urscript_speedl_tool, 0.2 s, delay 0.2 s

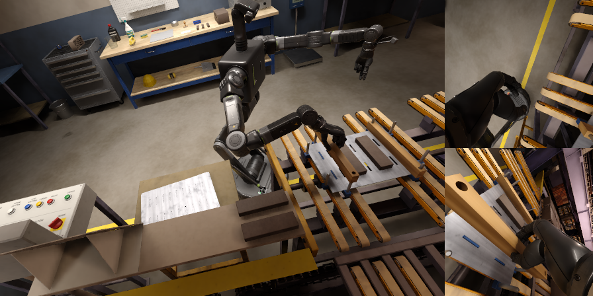R 358 787 697, 12 94 -32, 98 -6 18, 23, tips 15 27 124, 23 64 126, 6 65 125, -10 43 56, -22 42 51. L 670 755 1167, -30 76 -57, -31 -65 -70, 28, tips 15 -26 124, 24 -68 125, 6 -68 125, -10 -40 66, -21 -39 59. Base. Camera 1065, -13 70 70, 98 18 0

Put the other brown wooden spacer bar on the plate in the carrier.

speedl(in_tool([0.012, -0.003, 0.037, 0.00, 0.00, 0.00]), a=5) # right
rq_move(234) # right
set_thumb([0.000, 0.000, 0.000]) # right
set_index([0.000, 0.000, 0.000]) # right
set_middle([0.000, 0.000, 0.000]) # right
set_ring([0.000, 0.000, 0.000]) # right
set_little([0.000, 0.000, 0.000]) # right
speedl(in_tool([0.000, 0.000, 0.000, 0.00, 0.00, 0.00]), a=5) # left
rq_move(181) # left
set_thumb([0.000, 0.000, 0.000]) # left
set_index([0.000, 0.000, 0.000]) # left
set_middle([0.000, 0.000, 0.000]) # left
set_ring([0.000, 0.000, 0.000]) # left
set_little([0.000, 0.000, 0.000]) # left
set_base([0.000, 0.000, 0.00])
